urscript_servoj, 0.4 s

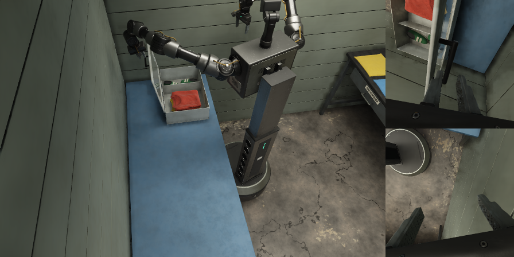R joints 128 23 -118 108 -68 29 76, 499 -185 521, 0 0 -100, 99 10 0, 91. L joints 119 48 -139 51 -70 49 -103, 592 561 493, 17 -31 -94, 33 91 -24, 23. Torso joints 926. Base. Camera -953 1028 1772, 53 -29 -80, -48 -88 0
servoj([2.2311, 0.4028, -2.0645, 1.8900, -1.1822, 0.5014, 1.3310]) # right
rq_move(44) # right
servoj([2.0839, 0.8382, -2.4203, 0.8815, -1.2157, 0.8559, -1.8010]) # left
rq_move(201) # left
set_torso([0.926])
set_base([0.000, 0.000, 0.0000])

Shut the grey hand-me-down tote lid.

servoj([2.0204, 0.8642, -2.3361, 0.9331, -1.1744, 0.7760, -1.7452]) # left
set_base([0.000, 0.000, 0.0001])
